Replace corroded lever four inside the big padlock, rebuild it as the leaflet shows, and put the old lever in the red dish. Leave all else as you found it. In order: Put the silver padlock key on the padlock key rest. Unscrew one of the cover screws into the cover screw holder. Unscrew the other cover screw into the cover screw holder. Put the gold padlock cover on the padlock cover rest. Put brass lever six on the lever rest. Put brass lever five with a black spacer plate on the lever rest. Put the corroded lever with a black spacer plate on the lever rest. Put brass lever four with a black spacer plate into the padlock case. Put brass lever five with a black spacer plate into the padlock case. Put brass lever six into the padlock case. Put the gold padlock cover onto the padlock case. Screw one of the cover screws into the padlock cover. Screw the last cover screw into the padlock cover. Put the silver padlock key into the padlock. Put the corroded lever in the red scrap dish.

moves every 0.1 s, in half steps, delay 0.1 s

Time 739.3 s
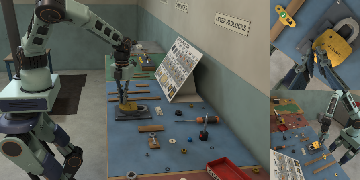C525 R485631502500600500593500463008e431516449

R500500500500420500500
R500500500500402500500e509536466
R500500500500396500500
R500502500500396500500e509542466
R500502500499396499500e508544468
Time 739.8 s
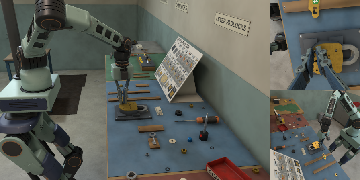C525 R485631502500600501587500549008e433524441

R500500500499396499500
R500500500500394500500e507540476
R500500500500394500500e509544475
R501502499500396500500
R500502500499396499500e507538482
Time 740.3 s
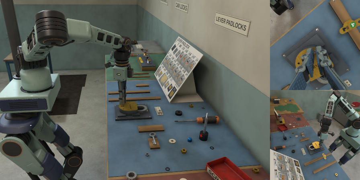C525 R485631502500600501507499600008e434535435

R500500500499394499500
R499500499500394500500e506536486
R500500500499396501500e507538485
R501500499499396499500
R501500499499394499500e506534489
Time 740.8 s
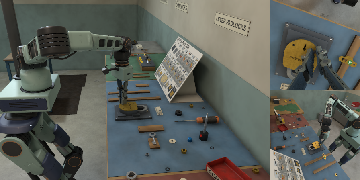C525 R485631502500600501420500560008e436544431

R501500499499396499500
R501500499499396501500e506530492
R501500499500396500500
R501500499499396499500e504528493
R501500499499396499500
